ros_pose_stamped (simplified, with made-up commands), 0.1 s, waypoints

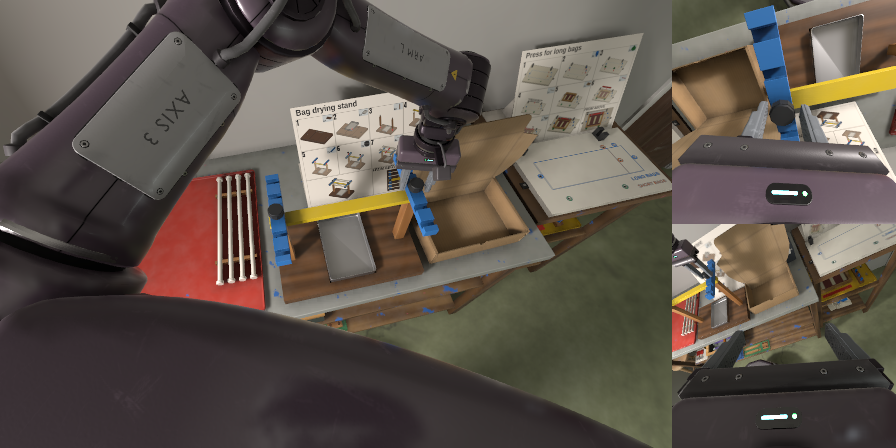R 319 -525 404, 65 42 -64, 33 -91 -26, 110. L 557 -29 267, 0 0 -100, -21 98 0, 43. Base. Head 17 60. Camera 118 16 806, 47 15 -87, 30 -96 0
right_pose: {position: {x: 0.3193, y: -0.5250, z: 0.4042}, orientation: {x: -0.899, y: -0.104, z: -0.381, w: 0.189}}
right_gripper: {position: 0.1100}
left_pose: {position: {x: 0.5572, y: -0.0286, z: 0.2674}, orientation: {x: 0.104, y: -0.995, z: -0.002, w: 0.001}}
left_gripper: {position: 0.0429}
base: {forward: 0.0000, left: 0.0000, turn_left: 0.000}
head: {pan: 0.301, tilt: 1.050}

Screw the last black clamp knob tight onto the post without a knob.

right_pose: {position: {x: 0.3195, y: -0.5248, z: 0.4032}, orientation: {x: -0.899, y: -0.104, z: -0.381, w: 0.188}}
left_pose: {position: {x: 0.5576, y: -0.0291, z: 0.2669}, orientation: {x: 0.312, y: -0.950, z: -0.002, w: 0.002}}
head: {pan: 0.284, tilt: 1.048}
